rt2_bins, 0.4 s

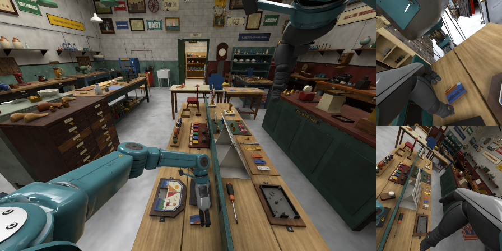R 484 46 589, 0 0 -100, 100 0 0, 96, tips 15 -12 123, 21 106 124, 4 106 125. L 414 185 60, 1 0 -100, 72 69 1, 71, tips 15 -4 125, 21 -90 126, 4 -90 125. Base. Camera 108 50 663, 74 48 -47, 55 -84 0

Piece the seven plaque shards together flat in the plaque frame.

0 128 128 128 128 128 128 0 128 128 128 128 128 128 128 128 128 120 133 111 128 128 128 95 128 123 129 128 133 128 128 135 127 128 128 128
